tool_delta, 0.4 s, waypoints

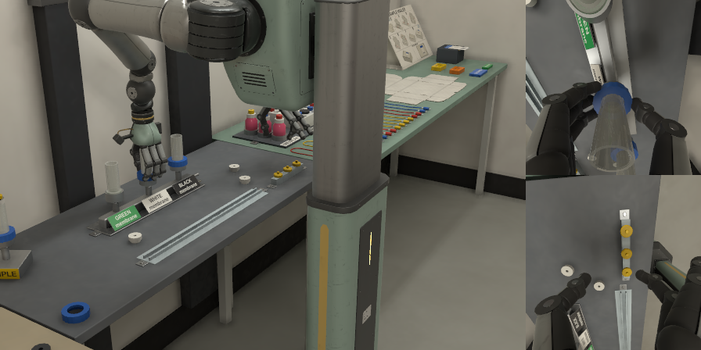R 39 667 1989, 1 100 -1, 84 -2 -54, 66, tips 0 -43 145, 23 103 129, 0 41 146, -23 102 129. L -330 700 1762, -1 100 0, -67 -1 75, 51, tips 0 34 145, 23 -26 146, 0 -35 147, -23 -28 146. Base. Camera 806, 0 38 93, 100 1 0

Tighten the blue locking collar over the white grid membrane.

R500501500500500500499t500501500i500500500m500500500r500500500 L499498499500501598485t500478495i500505499m500517497r500507499 B500500500
